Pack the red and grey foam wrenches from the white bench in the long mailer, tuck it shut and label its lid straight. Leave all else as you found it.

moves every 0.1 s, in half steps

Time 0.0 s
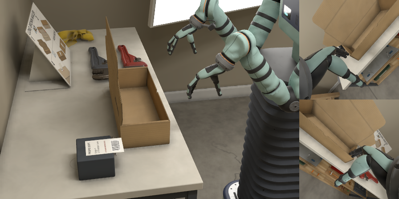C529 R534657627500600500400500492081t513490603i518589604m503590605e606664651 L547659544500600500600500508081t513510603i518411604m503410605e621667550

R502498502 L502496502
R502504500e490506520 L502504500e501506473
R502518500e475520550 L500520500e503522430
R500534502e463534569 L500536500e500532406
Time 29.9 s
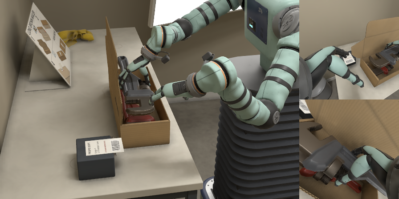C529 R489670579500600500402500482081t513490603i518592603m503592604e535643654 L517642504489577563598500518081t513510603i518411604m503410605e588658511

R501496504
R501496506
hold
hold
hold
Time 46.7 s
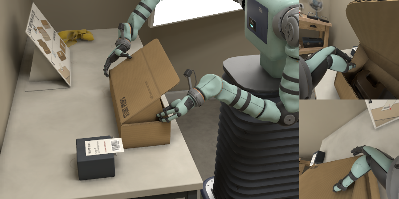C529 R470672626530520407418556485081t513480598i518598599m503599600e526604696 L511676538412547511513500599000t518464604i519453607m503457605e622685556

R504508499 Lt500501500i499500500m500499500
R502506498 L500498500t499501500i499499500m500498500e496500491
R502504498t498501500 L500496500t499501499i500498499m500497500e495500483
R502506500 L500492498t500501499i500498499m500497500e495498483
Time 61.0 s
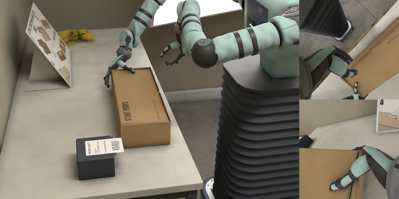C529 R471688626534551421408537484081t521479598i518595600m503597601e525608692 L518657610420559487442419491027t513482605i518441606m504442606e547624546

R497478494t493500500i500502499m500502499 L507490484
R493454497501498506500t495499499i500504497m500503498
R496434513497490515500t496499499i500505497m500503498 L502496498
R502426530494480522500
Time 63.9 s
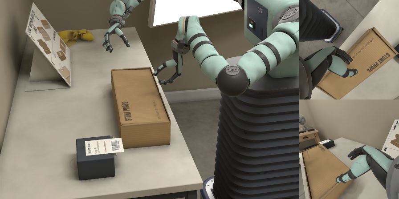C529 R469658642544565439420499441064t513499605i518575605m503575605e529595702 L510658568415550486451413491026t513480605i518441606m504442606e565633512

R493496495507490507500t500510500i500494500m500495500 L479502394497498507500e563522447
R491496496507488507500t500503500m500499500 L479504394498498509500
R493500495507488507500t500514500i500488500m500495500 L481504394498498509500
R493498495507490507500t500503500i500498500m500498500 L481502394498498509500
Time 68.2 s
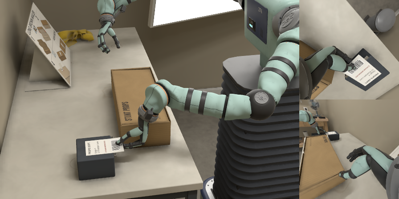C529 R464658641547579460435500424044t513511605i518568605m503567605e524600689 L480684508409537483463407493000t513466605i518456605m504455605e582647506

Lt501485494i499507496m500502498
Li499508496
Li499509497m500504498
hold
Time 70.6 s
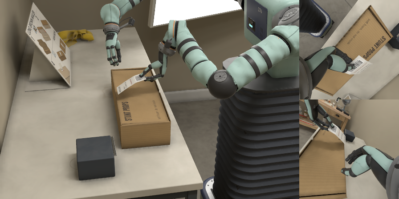C529 R470664620526595485469493405024t512521604i518557605m504558605e523595679 L496661579409537482462407500000t512465604i518457605m504455605e560643530

R522510445509472527500 L514520552e491512538
R522510447507472525500 L515530526e505520517
R521508451507474523500 L516530507
R518506458508478521500 L514524499
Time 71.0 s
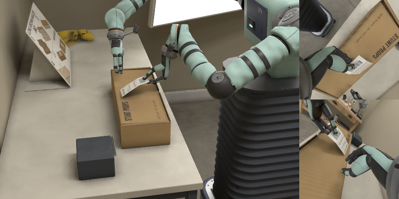C529 R474668608508600495494496400024t512521604i518557605m504558605e523594672 L499668587409537482462407500000t512465604i518457605m504455605e560647535

R516504466505484515500 L510520500
R513504475502488512500 L508518500
R507502486502492508500 L506512501
R505498495
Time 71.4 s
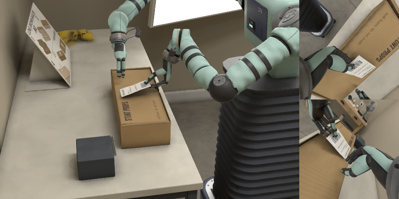C529 R475669603500600498502498400024t512521604i518557605m504558605e524593668 L500672587409537482462407500000t512465604i518457605m504455605e561649535

hold
hold
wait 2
L502498500t503487495i499507497
L504498497
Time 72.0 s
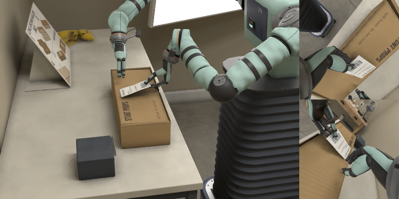C529 R476669603500600498502498400024t512521604i518557605m504558605e524593668 L500672587409537482462407500000t513465604i517457605m504455605e561649535

hold
hold
hold
R508500476 L502498500504500501500t503479490i500514494m500506497
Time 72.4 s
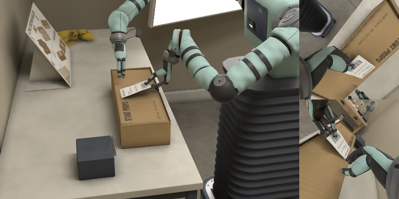C529 R476669603500600498502498400024t512521604i518557605m504558605e524593668 L500672587409537482462407500000t513464604i517456605m504455605e562649534

R515502452 L504500499511500502500t505469481i499521488m500510494
R518504437 L504500497513502502500t506468480i500522487
R519504433 L504498497511502502500i501523487
R519504439500500502500 L504498497506500501500m503509496
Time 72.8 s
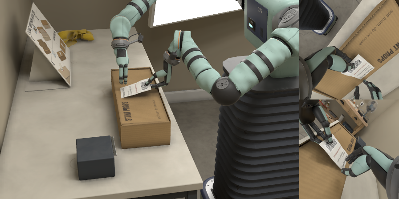C529 R478670592501600498502498400024t512521604i518557605m504558605e524596659 L500672586408537486463407494000t513463604i517456605m501456604e563650532

R515504452
R511510473 Lm503509495
R508516490
R504520499
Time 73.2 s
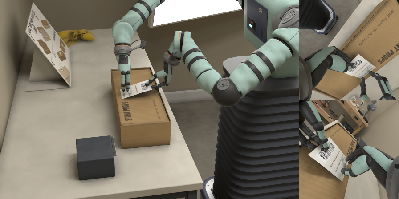C529 R481673583500600498502498400024t512521604i518557605m504558605e526599653 L501672586408537486463407492000t514463604i518456605m504456605e564650531

R502520502
R504518501
R504518501
R502510502
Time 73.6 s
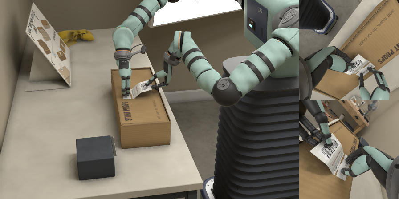C529 R481677583500600498502498400024t513521604i518557605m504557605e526603652 L500672586408537486463407492000t514463604i518456605m505455605e564650531

Lt502476487i498517491m499508495
Lt501491497i499506498m500503499
Lt500501500i500499500m501500500
Lt500501500m501499500
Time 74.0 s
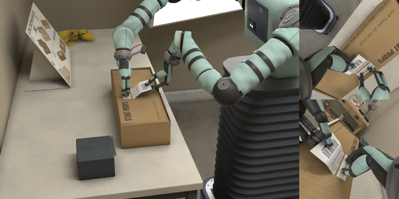C529 R481678583500600498502498400024t513521604i518557605m504558605e526603652 L501672586408537486463407492000t514464604i518456605m504455605e564650531

Lt500501500i500498500m500498500
Lt500502500i500497500m500498500
Lt500506500i500494500m500494500
Rt500499501i500501500 Lt500508500i500492500m500494500
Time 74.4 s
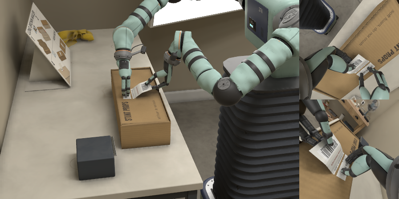C529 R481678583500600498502498400024t513521604i518557605m504558605e526603652 L501672586408537486463407492003t513467604i518452605m505451605e564650531

Li500492500m499495500
Lt499504500
Li500496500m499499500
Lm499500500
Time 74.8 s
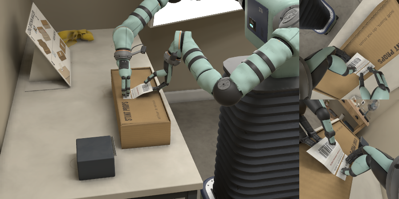C529 R481677583500600499502499400024t513522605i518558605m504558605e526603652 L501672586408537486463407492015t513473604i518445605m504446605e564650531

Ri500499500 L502498502i500502500
L511498504
L521498504i500503500
L529498504
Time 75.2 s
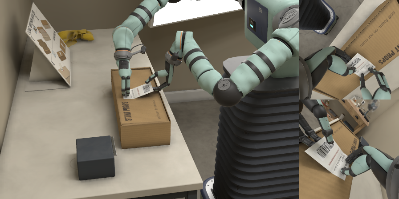C529 R481677583500600499502499400023t515522605i518557605m504557605e526603652 L502673586408537486463407492016t513474604i518445606m503445606e564651531

R507506503 L534496506i500503499
R517506505 L533494502m500501499
R528508507t495497500 L533490493i500503499e513510491
R532508508t495496500 L537486481
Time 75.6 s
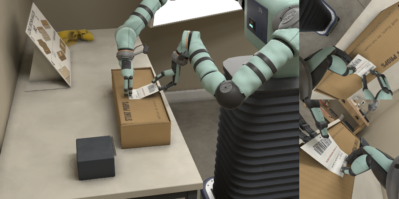C529 R484678583500600498502498400021t515523604i518557605m504558605e525600654 L509672586408537486463407492015t513474604i518446606m503446605e566653530

R536508509t495495500 L539480468i500503499
R536506509t495494501i500501500 L526474456
R536506509t495495501 L510468445i499504499
R538506507t496495501 L497466444
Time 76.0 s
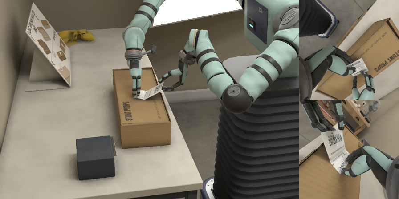C529 R491678585499600498502498400024t511521604i518558605m504557605e525595658 L514667577408537487463407492015t513474604i518448605m503444606e570650521

R538508507 L490466447i500501500
R538506509t500497501i500499500 L489470455m501502499
R538506509t504497501 L494478469i500498500m501503499e511492482
R536506509t506498501 L499486484
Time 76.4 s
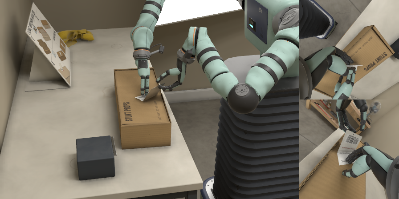C529 R498678586499600498502498400026t506519605i518558605m504558605e525590660 L512662567408538487463407492015t513474604i518449605m504443606e573646514

R534506510t507499500 Lm500504499
R522506506t507500500 Li500499501m500504499
Rt507501500 Lm500504499
hold
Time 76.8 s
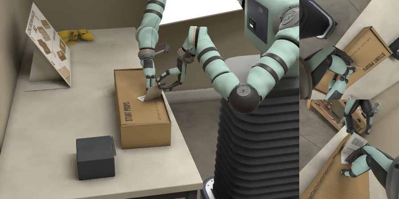C529 R502678587499600498502498400026t512518605i517557605m504557605e525589661 L512661566408537486463407492015t513474604i517447606m504445606e573646513

Rt504502500
L502496502500502500500
Rt503502500 L500496500497510494500m499500500
L498496498493518487500
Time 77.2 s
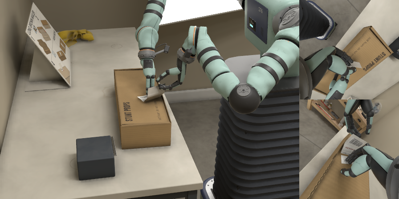C529 R502678587499600498502498400026t513519605i518557605m504557605e525588661 L512661567408538488462408493013t513474604i517447606m504448605e573645513

Rt503503500 L496494499491524483500
L496494499488528482500
Rt502503500 L496494501488530480500
Rt502504500 L496494501488532478500
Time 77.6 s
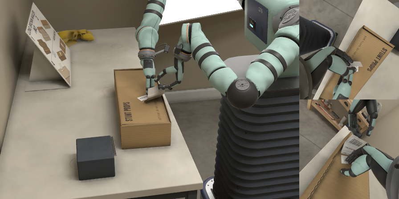C529 R503678587499600498502498400026t513519605i518557605m504558605e525588661 L510661567414551504449414511014t513474604i517447606m503448605e570640512

L496494501487536476500
L494494499487538476500e481480508
L494496501485538474500
Rt502504499m500500501 L494496503485538474500
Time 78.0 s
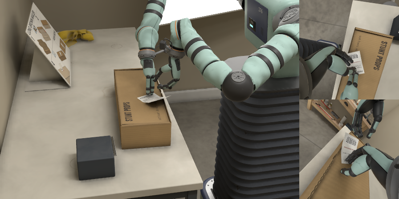C529 R503678587500600499502499400025t513520605i518557605m504558605e525588661 L510661567429568520441428536014t513474604i517447606m503448605e566634513

L492496502487536476500
Rt502505499 L493498504487536476500
R505504503 L495500505485536476500
Rt499499500i500501500m500502501 L495500505486534478500
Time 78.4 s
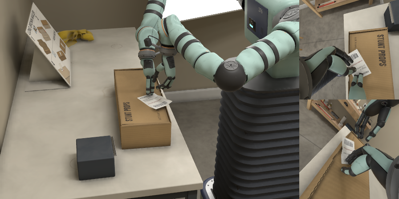C529 R503678586499600498502498400020t515524604i518557605m503557605e525589661 L508662568451582529442444559014t513474604i517447606m503448605e561628516

Rt498497500 L495500505488532480500e477468519
L495500507490528482500
L497500505491524483500e481466518
Rt499498500 L499500504491522487500
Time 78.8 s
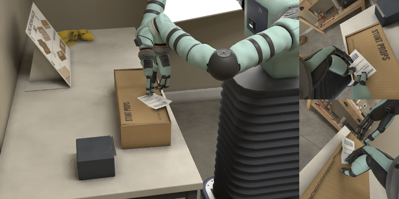C529 R503678587499600498502498400023t513522604i518557605m503557605e525588661 L508663569470590531450458575014t513474604i517447606m503448605e556620520

Rt499498501 L498498502495514493500e490482510
hold
Rt499498501m500502502 L502496502
hold
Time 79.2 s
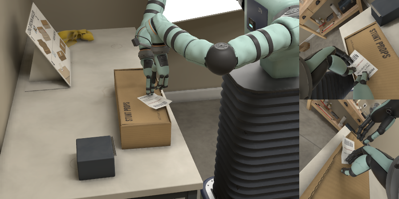C529 R503678587499600498502498400023t513522604i518558605m503557605e525588661 L508663569475592530453461579014t513474604i517447606m503448605e555618521

hold
Rt499498500
L500498502
Rt499497500m501503501
L500498502
hold
Rm500503501 L502498502
hold
L509500496507498503500t500505500i500495499m501495500
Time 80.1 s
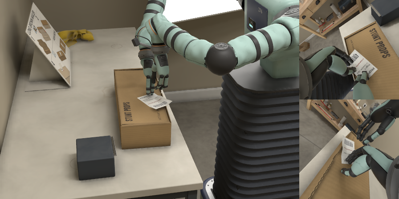C529 R503678587499600498502498400024t513521604i518558605m504557605e525588661 L508663570475592530453461579014t513474604i517447606m503448605e555618521

Rt499498501 L522504486518498509500
Rm500503502 L534508477530496517500i500496500
L545510469539494521500
L548512466541494524500
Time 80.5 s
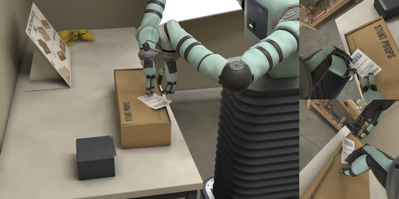C529 R503678587499600498502498400024t512521605i518558605m503558605e525588661 L514665566464580548456440567023t512478604i517442605m504443605e567629508

L548512466543496524500e614594449
L544522473541496522500e619600473
L533542481537496523500
L521550492531498520500
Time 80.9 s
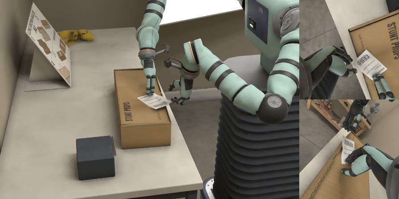C529 R503678587499600498502498400024t512521605i518558605m503557605e525588661 L522668560451557566467418547023t512479604i517442605m504443605e593651502

Rt500498500 L510548498521500514500
L502536502512500508500
Rm500504501 L501516504
L501502504502498502500
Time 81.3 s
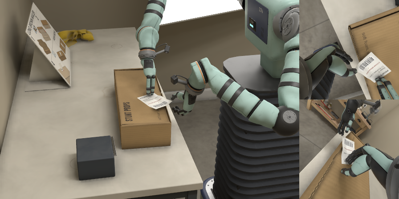C529 R503678587499600498502498400024t512521605i518558605m503557605e525589661 L524677559446543573474410534023t512479604i517442605m504443605e604661506

hold
hold
L494498513
Rt501498500 L486498523
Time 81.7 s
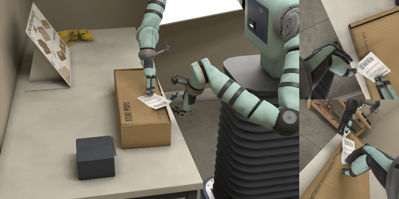C529 R503678587499600498502498400024t512521605i518558605m503558605e525588661 L523678561446542573475409533023t512479604i517442605m504443605e603661506

L483498528
L483496528e473508520
L488488523
L491478516
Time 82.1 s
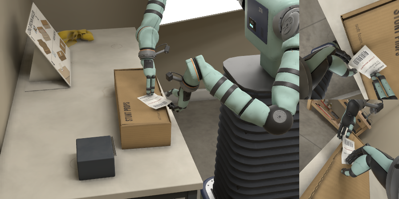C529 R503678587499600498502498400024t512521604i518558605m503558605e525589661 L520677566446542573475409534023t512479604i517442605m504443605e598662510

L494472509
Rt501499500 L492470502
L484476493
L477486486
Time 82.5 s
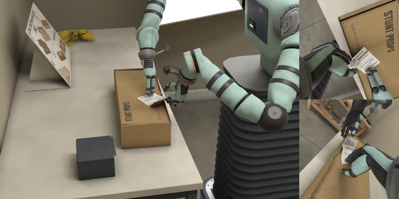C529 R503678587499600498502498400024t512521604i518558605m503558605e525589661 L517672566446542573475409534023t512479604i517442605m504443605e593658508

L477492486
Rt502499501 L479494488
L488494492
L496496499
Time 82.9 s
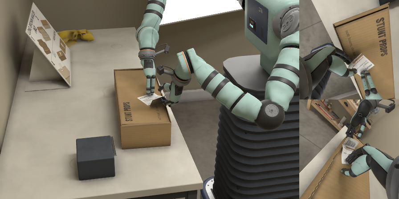C529 R503678587499600498502498400024t512521604i518558605m503558605e525588661 L513671563446542573475409533023t512479604i517442605m504443605e591657508

hold
Rm500504502
L502498502498500498500t500498500i500502500m500502500
L501498504488500492500t501496499i500503499m500501500
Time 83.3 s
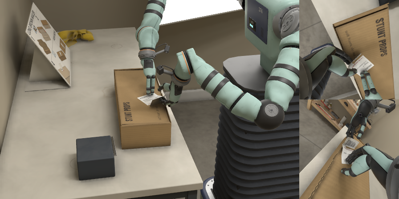C529 R503678587499600498502498400024t512521605i518558605m504558605e525588661 L512671563446543572474410534023t512478604i517443605m504443605e590657508

L497498507478500484500t500498500i500503500e455468501
L495498507471500479500i500501500
L496500509469500478500t500496500i500503500m500501500
L495500507469500478500t500497500i500504500m500504500
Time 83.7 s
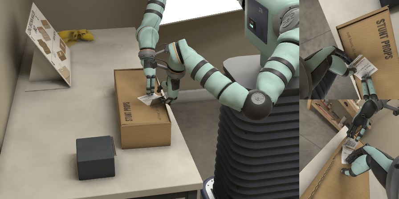C529 R503678587499600498502498400024t513521605i518558605m504558605e525588661 L512672564453563562462423551018t513475604i517446605m504444605e579647508

L497500505471500477500t500497500i500505500
Rt502499500 L498500502478500484500t500497500i500504500m500504500
L502500500486500491500i500505500m500504500
L504500499493500495500t500497500i500505500m500504500
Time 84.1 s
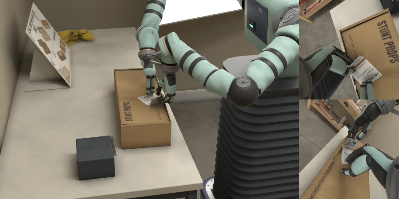C529 R503678587499600498502498400024t513521605i518558605m504558605e525588661 L512673564462578550453437562009t513472604i517451605m504449605e570638510

L504500497498500498500t500497500i500505500m500504500
L504500497i500506500m500504501
Rt500499500 L504502497t500497500m499504500
Lt500497501m499505500
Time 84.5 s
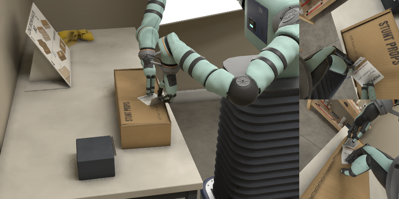C529 R503678587499600498502498400025t514521605i518558605m504558605e525588661 L512674564463579549453438563002t513469604i517457606m504454606e570638510

Lt500498499i500503499m500501499
Lt500493498i500506498m500501499
Lt501489495i499509496m501502498
R499492506t499500500 Lt501488495i499509496
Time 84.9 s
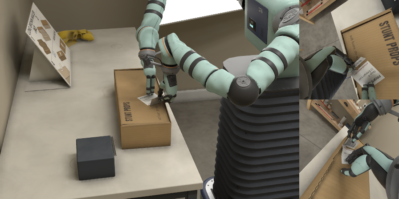C529 R503678587499600498502498400025t513520604i518558605m503558605e525589661 L512674563463579549453438563000t513468604i518458606m503456604e570638510

R494482513 Lt501487496i499511496m500503499
R485482525m500501500
R478490535m500497499 L502496502m500503499
R478498535
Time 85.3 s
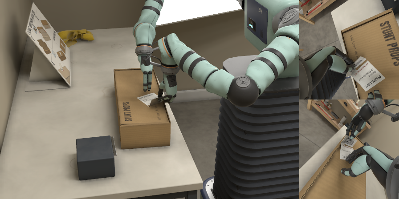C529 R499676591500600498502498400026t513520604i518558605m503560606e525587665 L512674563463579549453438563000t513467604i519458605m503457604e570638510

R483504528m500497499 Lt501488495
R491510516t500501500
R499514506
R502510502 L499492506498500498500
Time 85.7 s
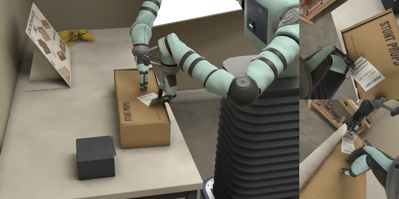C529 R497678595500600498502498400024t513521604i518558605m504557605e524590668 L512674563463579549453439563000t513467604i519459605m504458604e570638510

L496486511493500495500
L493482514493500495500
L491484516493500495500
L493484514493500495500
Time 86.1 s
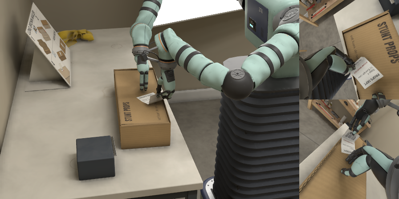C529 R497678595500600498502498400024t513521604i518558605m503557605e524590668 L511671565466583545450444566000t513467604i519460605m504457604e565633512

L492484512493500495500
L495490507
hold
hold
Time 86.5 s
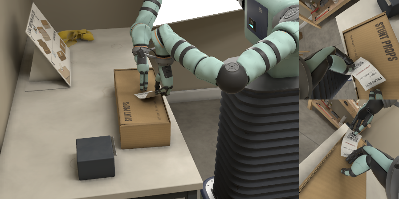C529 R497678595500600498502498400024t513521604i518558605m504558605e524590668 L510670567468585542449447568000t513467604i519460605m504457604e563630514

R497486507
R489468514 L502496500
R471464520 L506492499509500506500
R453470521500502500500 L507488496520498517500
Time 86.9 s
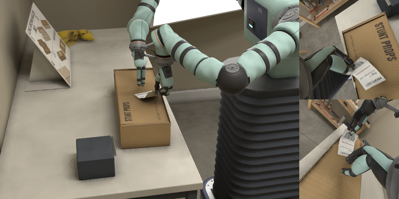C529 R493674598500600498502498400024t513521604i518558605m504558605e525587670 L510669567466583545450444566000t513467604i519460605m504457604e564631513

R445476521 L511484492529496523500t503488495m500504498
R445480519500504500500 L510482490536496526500e562566475
R450484516 L508482490536494528500e566574485
R462486514 L507484495534488530500
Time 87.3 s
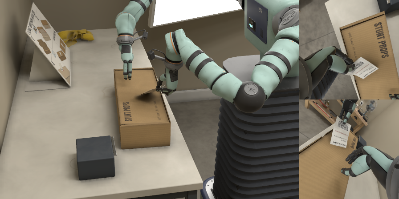C529 R480670602500600498500498400024t513521604i518558605m504558605e524590670 L511665565450562561461421548000t513467604i519460605m504457604e577644508

R479490508 L500490510523476524500
L493494528514462518500
L491498536511456512500
R503498504 L489498539508454511500
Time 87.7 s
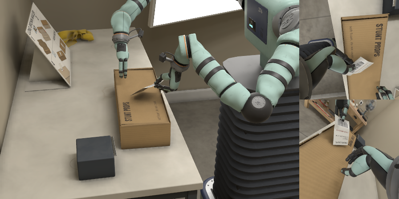C529 R478669602500600498500498400024t513521604i518558605m504558605e524592669 L509664568430546555465411529000t513467604i519460605m504457604e582652510

L487498539506454509500e478520541
L487498539506454509500e473520548
L490504541504452507500e470516553
L490508541501452504500e465512560
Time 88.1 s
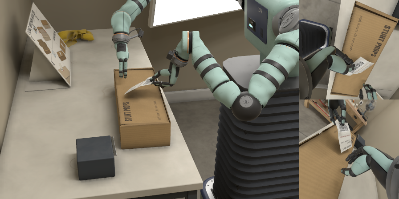C529 R478669602500600498500498400024t513521604i518558605m504558605e524592669 L505664576412538528463408512000t513467604i519460605m504457604e576656520

L490508543500454502500e464508564
L492512540500454500500e466506568
L492510534500462500500e473506560
L495506525500472500500
